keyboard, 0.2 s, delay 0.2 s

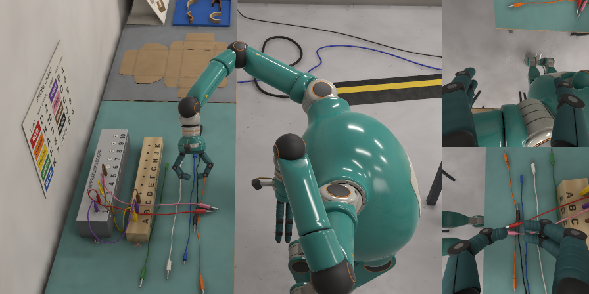R -85 1302 1228, 5 83 -56, -100 9 4, 22, tips 0 -20 130, 12 19 131, -12 19 131. L 161 1099 913, 0 100 0, 4 0 100, 126, tips 0 75 145, 12 -74 147, -12 -74 147. Base. Camera 1449, 0 69 73, 100 0 0

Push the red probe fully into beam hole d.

R> d20 f29 s3 i11 e3 l1
